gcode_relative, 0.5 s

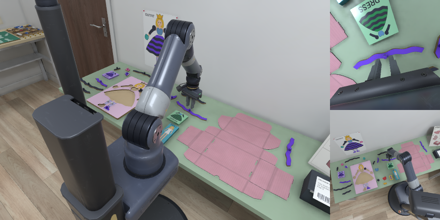R 564 93 50, 0 0 -100, 18 98 0, 24. Base. Camera -304 -357 763, 64 46 -61, 60 -80 2

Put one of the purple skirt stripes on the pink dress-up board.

G91 G1 X0.2 Y0.4 Z-25.9 A0.1 B0.5 C0.0 S23.9
